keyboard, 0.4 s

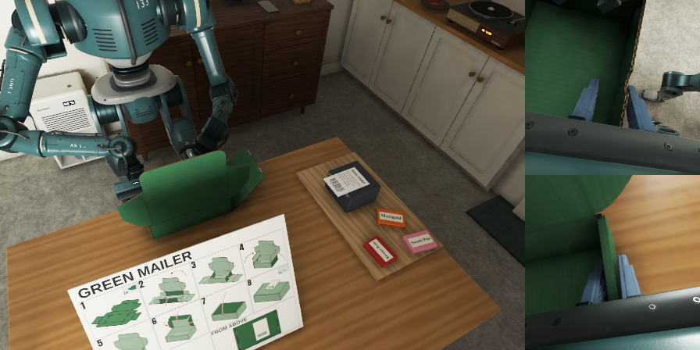R -292 830 579, 31 71 -63, -90 0 -44, 18. L -222 834 719, -53 80 -29, -45 2 89, 36. Base. Camera 1688, 3 74 67, 100 -4 0

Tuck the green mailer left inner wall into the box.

R> d1 x18 L> d25 r35 w14
